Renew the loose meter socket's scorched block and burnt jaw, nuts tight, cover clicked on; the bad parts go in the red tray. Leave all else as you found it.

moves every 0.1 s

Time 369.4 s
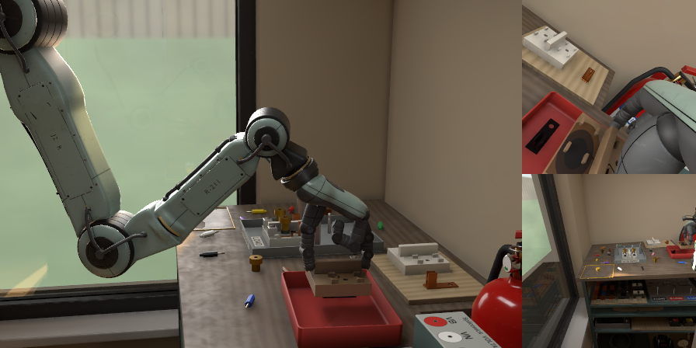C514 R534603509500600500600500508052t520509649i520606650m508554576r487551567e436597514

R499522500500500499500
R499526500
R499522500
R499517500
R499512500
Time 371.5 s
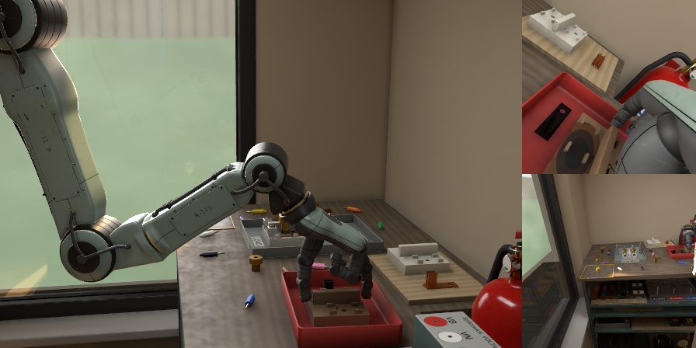C514 R533617509501600500600499508060t519503649i519611650m508553577r487551568e428600515

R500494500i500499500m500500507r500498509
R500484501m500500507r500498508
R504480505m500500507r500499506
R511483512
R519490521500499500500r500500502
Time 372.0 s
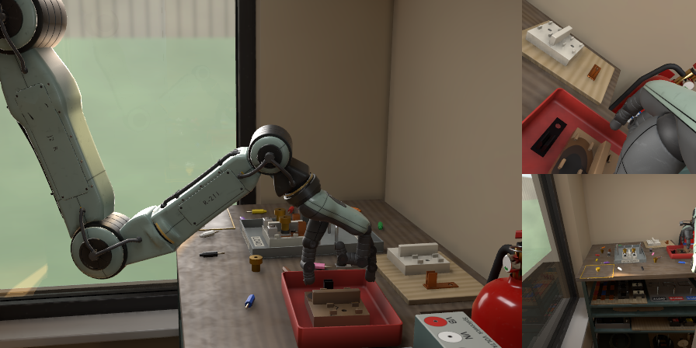C514 R537610513501600500600499508060t519502649i519610650m508553588r487548579e432598515

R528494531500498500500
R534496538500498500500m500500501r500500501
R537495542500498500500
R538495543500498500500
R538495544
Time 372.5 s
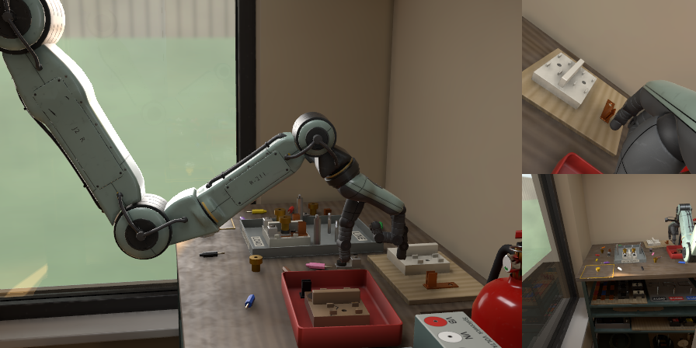C514 R556607534500600499599500512060t519502649i519610650m508553590r487548580e449591521

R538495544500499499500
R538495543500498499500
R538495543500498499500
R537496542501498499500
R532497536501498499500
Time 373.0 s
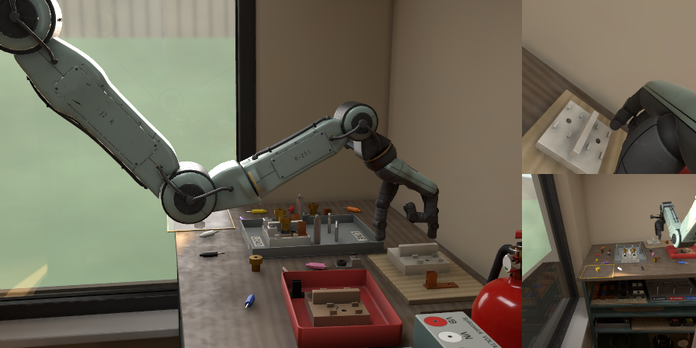C514 R574605556499600499599501515060t519502649i519610650m508553590r487548580e467579532

R524498528
R516502518
R508509508500500499500
R502511502
hold
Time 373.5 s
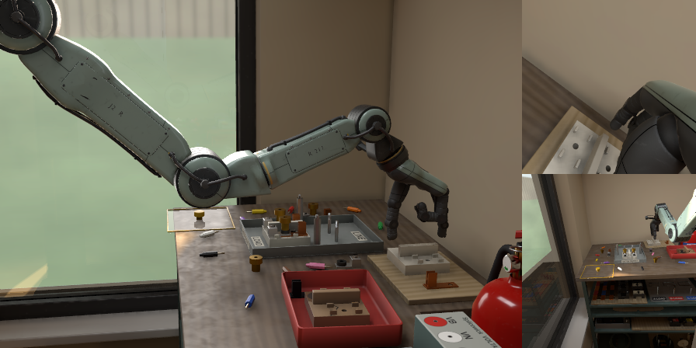C514 R582608565500600499599500516060t519502649i519610650m508553590r487548580e472573536

R500501499
hold
hold
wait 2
R501501500
hold
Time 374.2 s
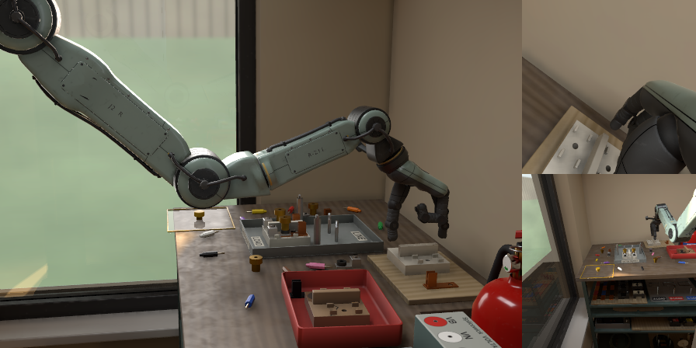C514 R582608564500600499599500516060t519502649i519610650m508553590r487548580e472573536

R500500500
hold
hold
R501508499
R501516499
R501518499
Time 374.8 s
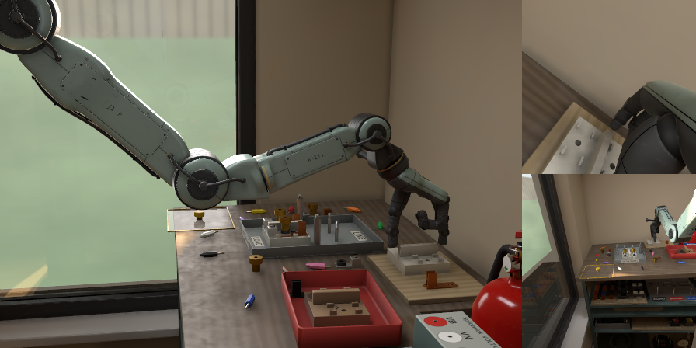C514 R583612564500600499599500516060t519502649i519610650m508553590r487548580e472573536

R500514500
hold
R500501500
hold
R500500500
Rt500501500i500499500
Rt500505500i500495500
